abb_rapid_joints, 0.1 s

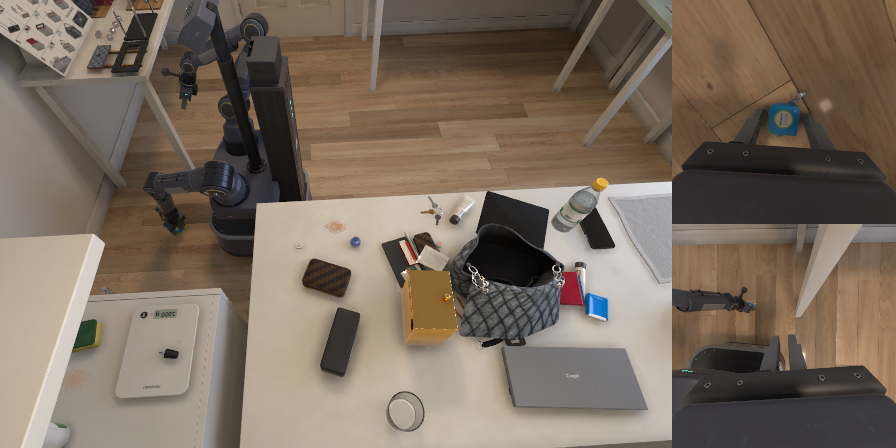R joints 14 -25 13 138 -13 41 -7, 302 -237 629, 42 7 -90, 17 -99 0, 11. L joints -3 115 -11 49 -35 9 10, 493 44 15, 17 -11 -98, -53 -85 0, 60. Torso joints 104. Base. Camera -412 1075 1746, 2 -52 -85, -100 -1 -1
T_ROB_R: MoveAbsJ [13.6,-25.1,12.8,138.0,-12.6,41.4,-7.2], vmax, fine, tool0;
T_ROB_R: g_MoveTo 11.4;
T_ROB_L: MoveAbsJ [-3.4,115.3,-10.7,49.0,-35.2,8.6,9.7], vmax, fine, tool0;
T_ROB_L: g_MoveTo 59.6;
Set_torso [104.1];
Set_base [0.0,0.0,0.0];

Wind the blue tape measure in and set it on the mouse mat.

T_ROB_L: MoveAbsJ [-3.5,115.4,-10.9,49.0,-35.2,8.5,9.8], vmax, fine, tool0;
T_ROB_L: g_MoveTo 33.6;
Set_base [-0.1,0.0,0.0];
